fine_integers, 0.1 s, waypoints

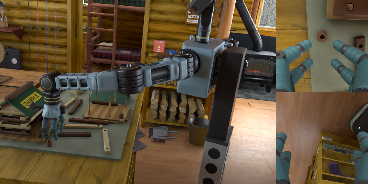R 232 -647 135, 0 0 -100, -59 81 0, 112, tips 19 -66 131, 19 66 131, -19 66 131, -19 -66 131. L 476 545 72, -1 -1 -100, 35 -94 0, 33, tips 19 25 131, 19 -24 131, -19 -24 131, -19 24 131. Base. Camera -209 1324 629, 37 -87 -34, -91 -42 8
23152,-64730,13481,9683,-29882,-25,11170,1857,-6588,13115,1857,6572,13120,-1857,6571,13121,-1857,-6571,13121,47611,54480,7218,30879,5560,-115,3312,1862,2490,13075,1857,-2441,13107,-1857,-2393,13100,-1857,2407,13081,0,0,0

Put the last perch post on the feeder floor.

23179,-64756,13409,9634,-29922,71,11170,1857,-6583,13117,1857,6567,13123,-1857,6567,13123,-1857,-6567,13123,47545,54511,5217,30943,5342,-106,3330,1862,2562,13075,1857,-2505,13105,-1857,-2328,13056,-1857,2442,13089,1,0,0
